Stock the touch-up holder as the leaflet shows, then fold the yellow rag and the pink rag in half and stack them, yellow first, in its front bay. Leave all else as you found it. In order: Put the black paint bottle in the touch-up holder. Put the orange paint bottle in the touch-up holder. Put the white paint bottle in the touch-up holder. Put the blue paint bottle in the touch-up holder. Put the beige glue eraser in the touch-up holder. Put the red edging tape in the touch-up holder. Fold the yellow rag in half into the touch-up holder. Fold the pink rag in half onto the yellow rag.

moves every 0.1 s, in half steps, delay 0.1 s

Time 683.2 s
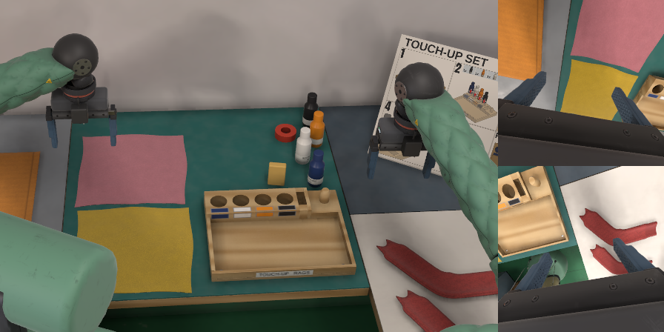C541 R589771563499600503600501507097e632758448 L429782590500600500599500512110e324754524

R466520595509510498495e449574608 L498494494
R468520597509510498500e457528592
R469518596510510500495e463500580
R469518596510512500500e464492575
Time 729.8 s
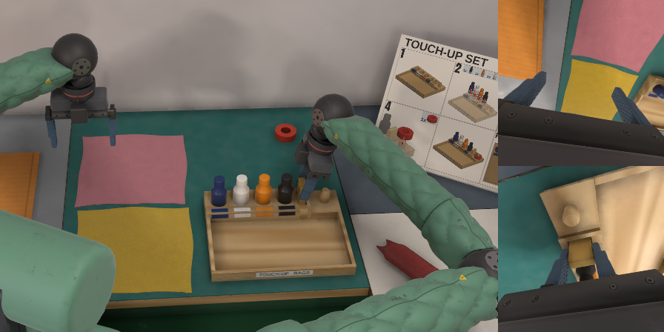C541 R547815595479598498511500401037e617762483 L429782590500600500599500512110e324754524

R498510497
R498500497502502499500
hold
R500496497500500500500
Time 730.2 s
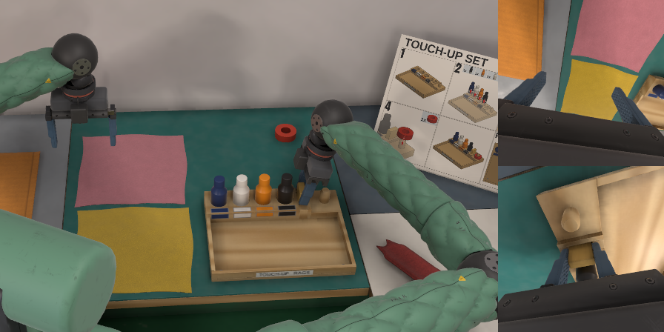C541 R547818595479598498510500401037e617763483 L429782590500600500599500512110e324754524

hold
R499496498500500500516
hold
hold
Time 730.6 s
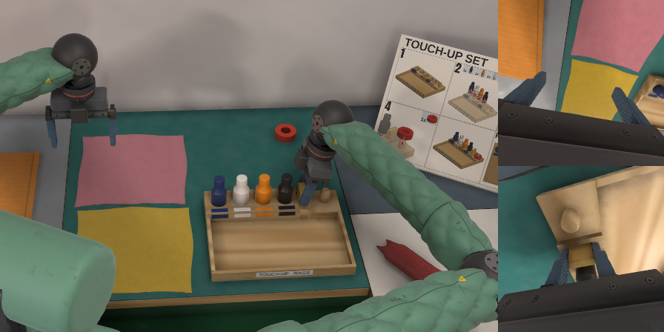C541 R548818595479598498510500401037e617763483 L429782590500600500599500512110e324754524

hold
R499492498
R499470498
R497442500
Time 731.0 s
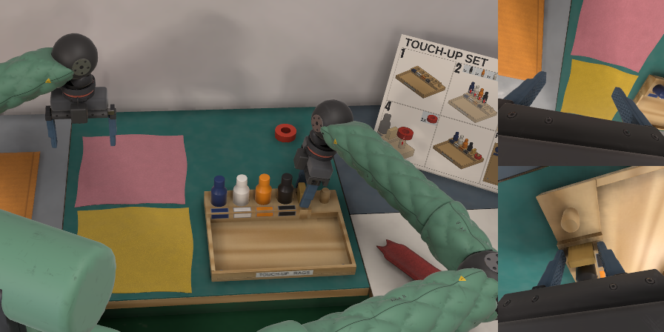C541 R547818595479598498510500401053e617763483 L429782590500600500599500512110e324754524

R496420508500500497500
R495410524501500494505
R492434556500500490500
R488468587502500486510
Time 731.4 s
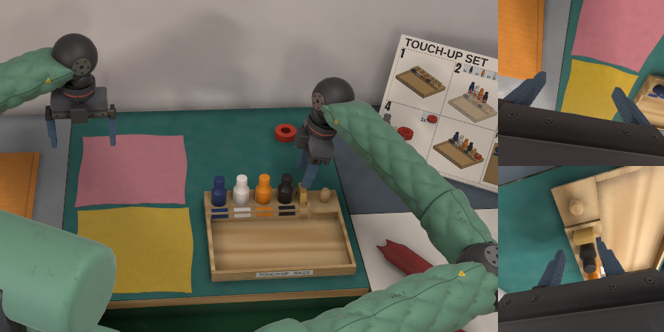C541 R547803597481598498510500401053e616760486 L429782590500600500599500512110e324754524

R485490604502500483500e424494599
R486496605501500482505e416492601
R488496604503500480500
R488494604504500479505
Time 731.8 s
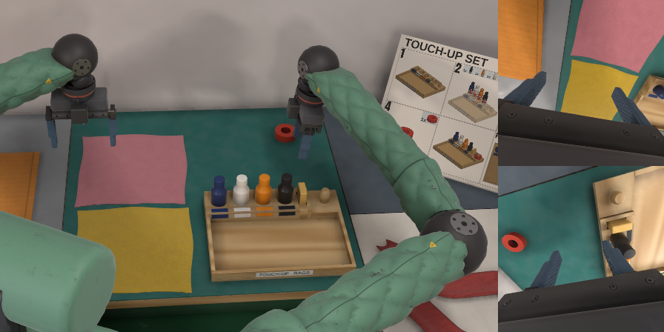C541 R545799619492600498510499401068e602758504 L429782590500600500599500512110e324754524

R488496601504498479500
R487498602504498482504
R488504604504500482500
R487512600504500482503
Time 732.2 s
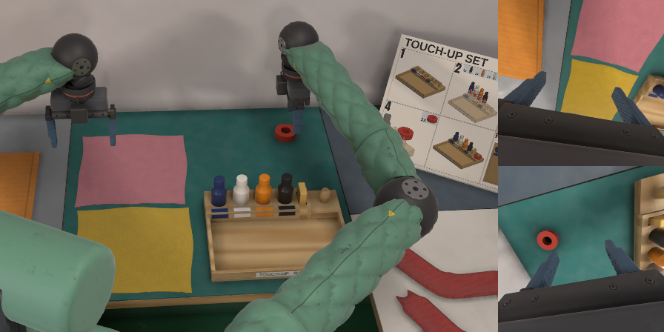C541 R543799642505600500511499401077e583755522 L429782590500600500599500512110e324754524

R489540578504500485500
R492566556503500488500
R499572528
R500562507
